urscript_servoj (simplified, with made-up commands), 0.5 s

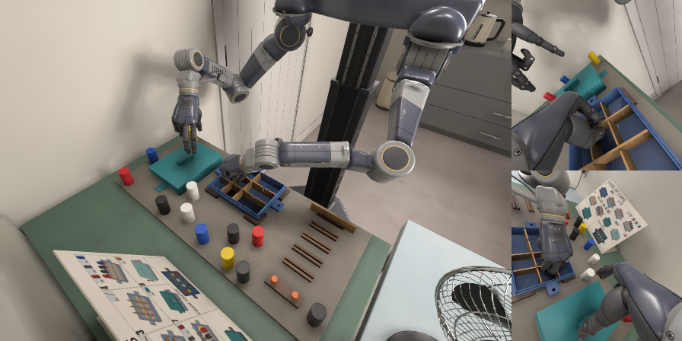R joints 57 44 -46 98 55 -92 -25, 497 -277 171, 0 -1 -100, 82 58 0, 96, tips 15 -12 123, 23 106 124, 6 106 125, -10 40 66, -21 39 59. L joints 6 58 -80 65 87 -51 -47, 462 -138 47, -1 -11 -99, 3 99 -11, 1, tips 15 -36 124, 24 -52 126, 6 -53 125, -10 -43 56, -21 -40 53. Torso joints 599. Base. Camera 888 269 656, -57 -43 -70, -62 79 2
right: servoj([0.9869, 0.7641, -0.8043, 1.7157, 0.9657, -1.6129, -0.4352])
right: rq_move(0)
right: set_thumb([0.015, -0.012, 0.123])
right: set_index([0.023, 0.106, 0.124])
right: set_middle([0.006, 0.106, 0.125])
right: set_ring([-0.010, 0.040, 0.066])
right: set_little([-0.021, 0.039, 0.059])
left: servoj([0.1098, 1.0127, -1.3886, 1.1273, 1.5162, -0.8957, -0.8122])
left: rq_move(251)
left: set_thumb([0.015, -0.036, 0.124])
left: set_index([0.024, -0.052, 0.126])
left: set_middle([0.006, -0.053, 0.125])
left: set_ring([-0.010, -0.043, 0.056])
left: set_little([-0.021, -0.040, 0.053])
set_torso([0.599])
set_base([0.000, 0.000, 0.0000])

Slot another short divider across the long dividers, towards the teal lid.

right: servoj([0.9858, 0.7669, -0.8032, 1.7191, 0.9669, -1.6161, -0.4309])
right: set_ring([-0.010, 0.040, 0.067])
left: servoj([0.2204, 1.0465, -1.4242, 1.3072, 1.4201, -0.9072, -0.5889])
left: rq_move(170)
left: set_thumb([0.015, -0.024, 0.124])
left: set_index([0.023, -0.071, 0.126])
left: set_middle([0.006, -0.069, 0.125])
left: set_ring([-0.010, -0.041, 0.063])
left: set_little([-0.021, -0.038, 0.057])
set_torso([0.598])
set_base([0.000, 0.000, -0.0001])
